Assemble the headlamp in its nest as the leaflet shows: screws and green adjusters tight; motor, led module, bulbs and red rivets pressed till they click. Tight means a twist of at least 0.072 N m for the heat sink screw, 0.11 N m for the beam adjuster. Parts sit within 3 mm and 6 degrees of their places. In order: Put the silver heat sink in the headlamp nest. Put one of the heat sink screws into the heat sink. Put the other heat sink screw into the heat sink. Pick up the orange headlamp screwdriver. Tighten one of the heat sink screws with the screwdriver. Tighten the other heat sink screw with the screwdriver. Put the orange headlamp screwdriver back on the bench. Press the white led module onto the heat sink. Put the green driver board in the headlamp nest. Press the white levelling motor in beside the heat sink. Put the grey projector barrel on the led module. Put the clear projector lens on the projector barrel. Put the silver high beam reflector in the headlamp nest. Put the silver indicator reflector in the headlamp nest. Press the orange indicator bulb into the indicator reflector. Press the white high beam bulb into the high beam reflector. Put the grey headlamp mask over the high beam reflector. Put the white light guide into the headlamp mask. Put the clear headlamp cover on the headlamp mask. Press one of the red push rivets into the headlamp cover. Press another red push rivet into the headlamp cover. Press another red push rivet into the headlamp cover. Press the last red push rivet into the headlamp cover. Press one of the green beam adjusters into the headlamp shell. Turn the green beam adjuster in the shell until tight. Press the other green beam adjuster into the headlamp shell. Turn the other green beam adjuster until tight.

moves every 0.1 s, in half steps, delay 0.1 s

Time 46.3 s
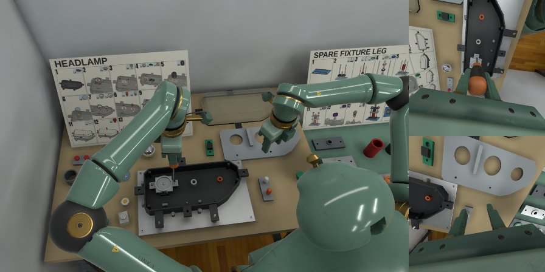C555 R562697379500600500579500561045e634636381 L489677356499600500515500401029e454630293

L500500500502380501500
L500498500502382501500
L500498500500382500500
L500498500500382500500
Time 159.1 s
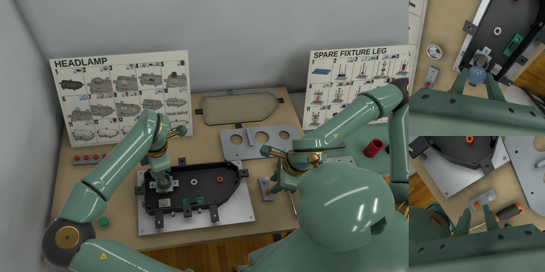C555 R562708350483599502515500599030e634639383 L478700355499600500540500408041e446646290

L511522497
L502514499
L501506498
hold
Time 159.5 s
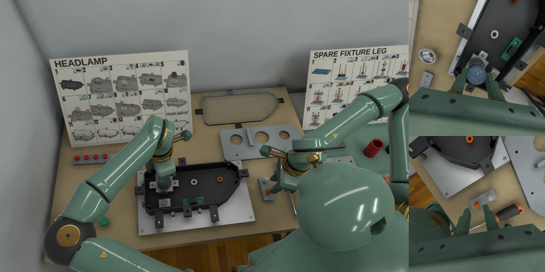C555 R562708350483599502515500599030e634639383 L481704354500600500540500408041e446647291

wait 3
L502500501
L501504502
L501510502
L502514501
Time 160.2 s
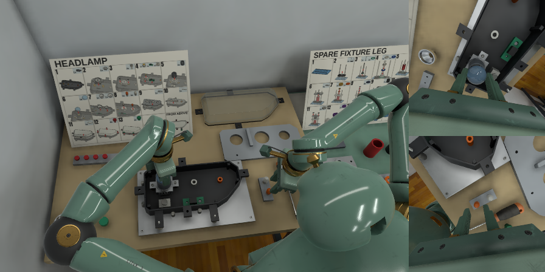C555 R562708350483599502515500599030e634639383 L481705355500600500540500408041e446648291

L501514498
L501512498
hold
hold
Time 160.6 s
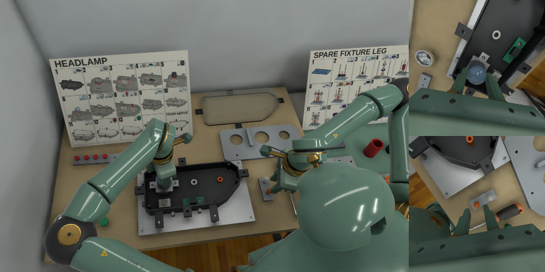C555 R562708350483599502515500599030e634639383 L481708355500600500540500408041e445649292

L501500498502500501515
L501500498500500500510
L500496500
L502480501
